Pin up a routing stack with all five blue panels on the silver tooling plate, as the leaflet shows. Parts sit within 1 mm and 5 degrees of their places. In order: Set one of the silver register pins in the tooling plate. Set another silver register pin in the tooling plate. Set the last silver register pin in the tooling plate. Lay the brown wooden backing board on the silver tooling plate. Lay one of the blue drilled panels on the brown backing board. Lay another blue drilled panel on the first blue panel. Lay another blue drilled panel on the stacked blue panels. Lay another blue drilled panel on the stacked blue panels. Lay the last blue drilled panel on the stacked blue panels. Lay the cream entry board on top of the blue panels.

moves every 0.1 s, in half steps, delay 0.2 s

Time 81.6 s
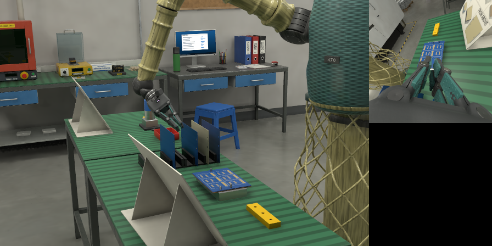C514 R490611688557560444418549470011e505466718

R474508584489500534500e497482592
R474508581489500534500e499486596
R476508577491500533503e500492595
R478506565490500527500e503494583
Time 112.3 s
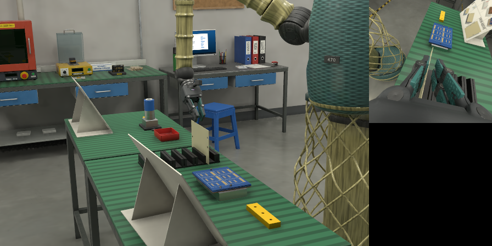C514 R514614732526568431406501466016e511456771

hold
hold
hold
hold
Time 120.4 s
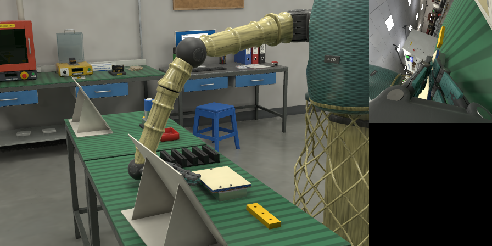C514 R506651638589503455496600497017e506543684

hold
R504498501
R507500501
R507500501
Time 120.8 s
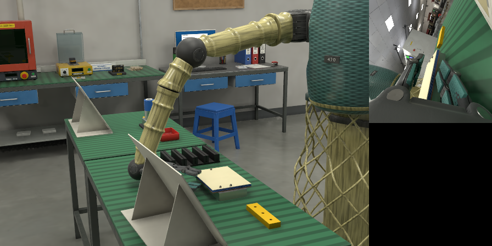C514 R506651639589503455496600497040e506542684

R509500503
R509498503
R507498501
hold
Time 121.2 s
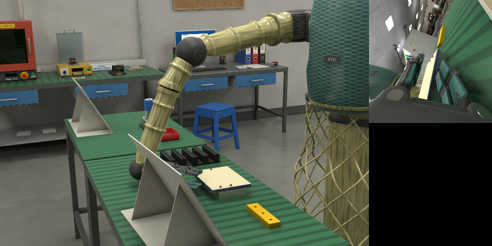C514 R507651639589502455496600497040e506542683

hold
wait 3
R490496504
R476488510500500503505e490492516
R469462517497500511500
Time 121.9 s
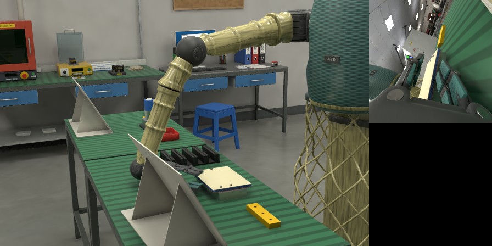C514 R507651639589503455496600497040e506542683

R469430523493500518510
R473410524492500523500
R478402526492498526506e490374519
R481402526490498527500
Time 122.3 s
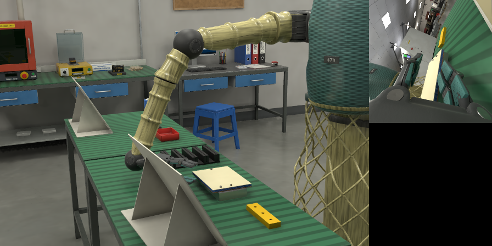C514 R501643643589508455488599494050e503532686

R481406526492498526504
R482420521493498521500
R487436516495498517500
R492458511495500511500
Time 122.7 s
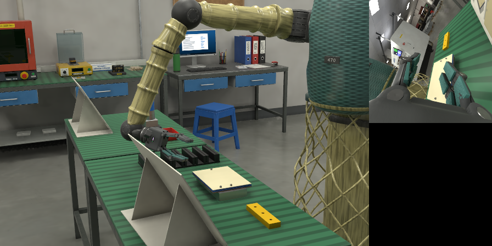C514 R496620649586523454468594488059e503499690

R494474506497500506500
R497488503e500486508
hold
hold
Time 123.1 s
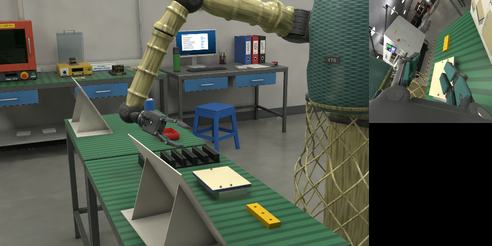C514 R495613651584528453461591485059e504492692

hold
hold
hold
hold
